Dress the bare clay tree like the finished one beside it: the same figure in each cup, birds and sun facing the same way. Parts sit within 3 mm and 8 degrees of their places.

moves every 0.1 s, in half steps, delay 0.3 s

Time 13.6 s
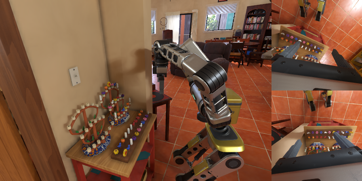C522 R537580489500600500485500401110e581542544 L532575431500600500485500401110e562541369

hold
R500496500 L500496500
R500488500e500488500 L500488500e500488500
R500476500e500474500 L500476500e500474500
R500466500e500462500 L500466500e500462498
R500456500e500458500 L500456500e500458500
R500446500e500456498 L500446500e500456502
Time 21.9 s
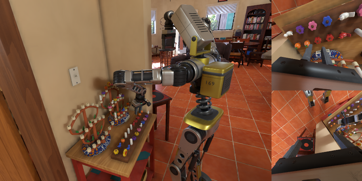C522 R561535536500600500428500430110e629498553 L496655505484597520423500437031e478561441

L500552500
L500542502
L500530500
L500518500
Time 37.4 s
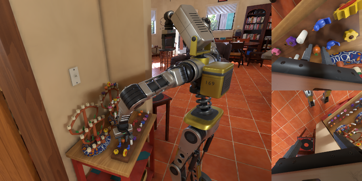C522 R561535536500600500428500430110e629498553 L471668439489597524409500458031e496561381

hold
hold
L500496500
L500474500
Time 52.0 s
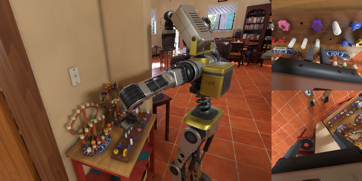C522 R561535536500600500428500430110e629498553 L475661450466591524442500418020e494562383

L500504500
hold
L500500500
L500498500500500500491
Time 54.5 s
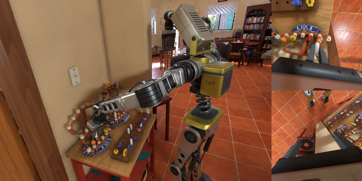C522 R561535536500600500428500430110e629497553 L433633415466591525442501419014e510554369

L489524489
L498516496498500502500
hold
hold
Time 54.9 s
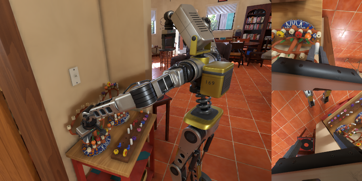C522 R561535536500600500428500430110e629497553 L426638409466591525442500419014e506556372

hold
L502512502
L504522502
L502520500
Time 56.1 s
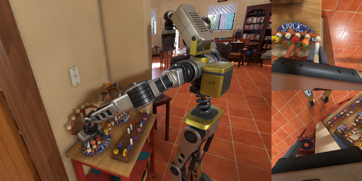C522 R561535536500600500428500430110e629497553 L427643409465591524441499419014e503557374

L500516500
L500514500
L500506500500500500510
L500502500500500500506
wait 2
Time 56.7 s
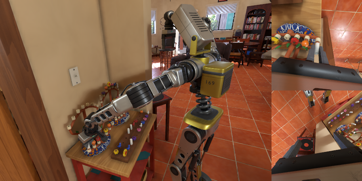C522 R561535536500600500428500430110e629497553 L427646409465591524441499419014e503557375

L500496500
L500476500
L502452500e520498478
L507428507
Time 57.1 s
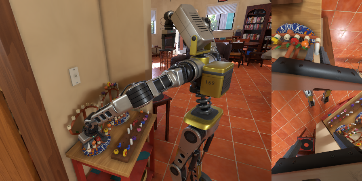C522 R561535536500600500428500430110e629497553 L427646409465591524441499419020e503557375

L518420518
L540442539
L560472559
L571498570
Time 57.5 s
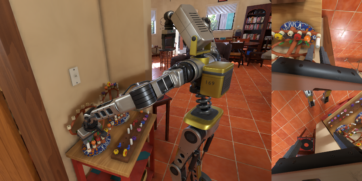C522 R561535536500600500428500430110e629498553 L428634410465590524441499419020e509555370

L573514572e507500495
L571526572
L571530572
L571534570
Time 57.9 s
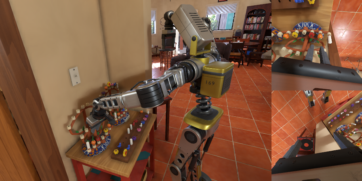C522 R561535536500600500428500430110e629497553 L443630425465591524441499419020e512554367

L569534570502498498500
L569536568
L569538568
L567540566
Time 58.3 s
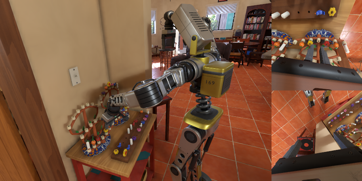C522 R561535536500600500428500430110e629497553 L456635438465590524441499419020e508554370

L566540563
L556540554
L546540543
L527538527
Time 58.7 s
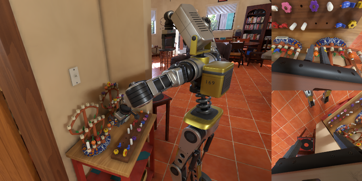C522 R561535536500600500428500430110e629497553 L470644452465591524442500419020e498558379

L513534513
L504522502
hold
hold
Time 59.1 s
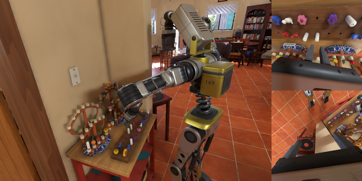C522 R561535536500600500428500430110e629497553 L479653461465591525442500418020e491563388

hold
L498514500
L498530500
L500538500
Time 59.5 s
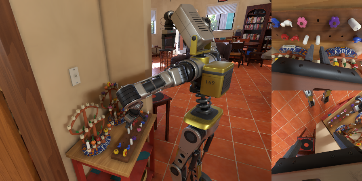C522 R561535536500600500428500430110e629497553 L479654461466591525442500418020e491564388

L500536500
L502528500
L500518500
L498510500
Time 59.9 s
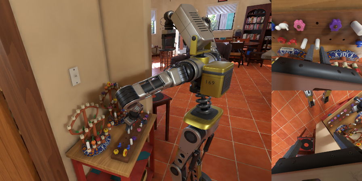C522 R561535536500600500428500430110e629497553 L479661461466591525442500418020e489566391

hold
hold
L502500500500500500491
hold
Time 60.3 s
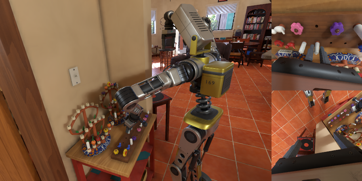C522 R561535536500600500428500430110e629497553 L479664461465591525442500418020e489568393

hold
hold
L500496500
L500476500
L496450502
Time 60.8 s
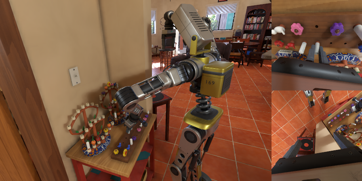C522 R561535536500600500428500430110e629497553 L479664461465591525442500419014e489568393

L481430506
L464422512
L442426520
L427436526500502500500
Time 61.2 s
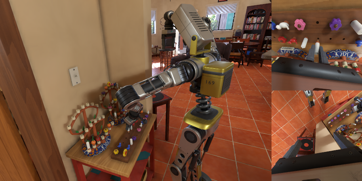C522 R561535536500600500428500430110e629497553 L477655461465591525442500418014e491564388

L418444529
L418450529
L427464526
L440480520
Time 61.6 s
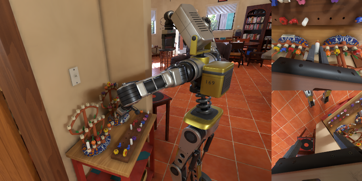C522 R561535536500600500428500430110e629497553 L463640466466591525441500419014e491561387

L464504512
L485520504
L498518500
hold
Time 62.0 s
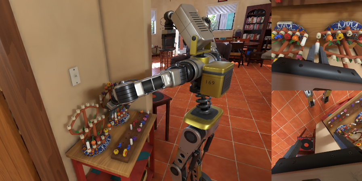C522 R561535536500600500428500430110e629497553 L450636471466591525441500419014e488561392

hold
hold
L500514500
L502526500e493500509
L502526500
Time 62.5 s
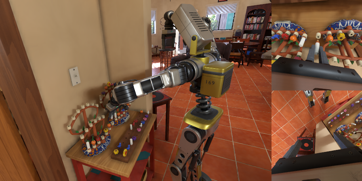C522 R561535536500600500428500430110e629497553 L450638471466591525441500419014e488562393

L500516502
L500510500
hold
L500502500
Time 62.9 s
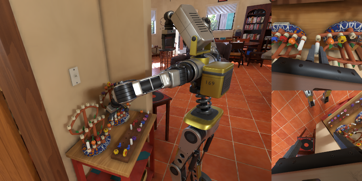C522 R561535536500600500428500430110e629498553 L450642471466591525441500419014e487562394

hold
hold
L500508500
L500514500
L500512500
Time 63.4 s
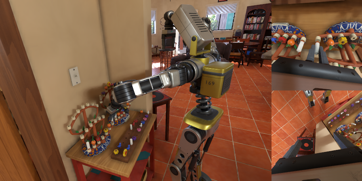C522 R561535536500600500428500430110e629498553 L450643471466591525441500419014e487562395

L500506500500500500506
hold
hold
hold
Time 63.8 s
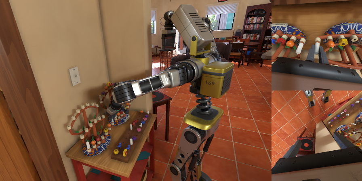C522 R561535536500600500428500430110e629498553 L450646471466591525442500419015e486563395

L500496500
L500474500
L502452496500502500500
L513452473496514498500
L524466446492530497500
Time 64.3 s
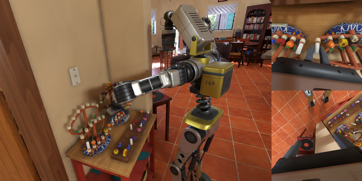C522 R561535536500600500428500430110e629498553 L450645471466591525441500419020e487562395

L532490429490546497500
L536510423486560498500
L536520427484566498500
L531522437484568500500
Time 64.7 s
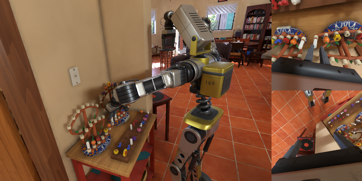C522 R561535536500600500428500430110e629498553 L454636463471592527430498429020e494559383

L527522441483568504500
L527522439483566506500
L529524435485566506500
L532528431487566507500e533494471
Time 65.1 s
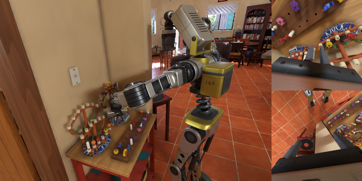C522 R561535536500600500428500430110e629498553 L461640448484595527405492470020e502557375

L528534431489554507500e531498475
L523538438493542507500
L512538459495526506500
L504536482498514502500
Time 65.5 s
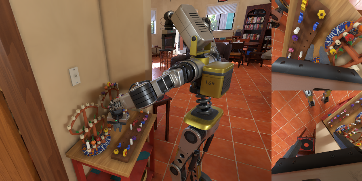C522 R561535536500600500428500430110e629498553 L467646434491597523402487518020e509556370

L498522496
hold
L500500500
hold
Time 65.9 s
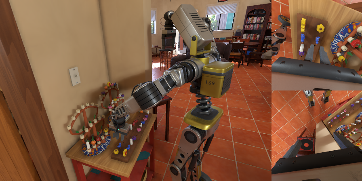C522 R561535536500600500428500430110e629498553 L469654427492597522407485535020e509556370

L500504502
L496530502
L490554503
L490556503500500502500
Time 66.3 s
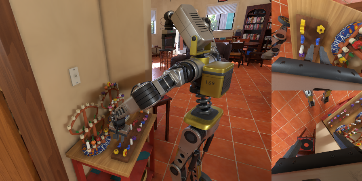C522 R561535536500600500428500430110e629498553 L469654427492597522407485534020e508556370

L494544501
L498528502
L498518502
hold
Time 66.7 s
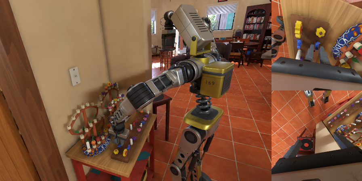C522 R561535536500600500428500430110e629498553 L468664427491597522407484534020e501558376

L500504500
hold
L500500500498500500491
hold
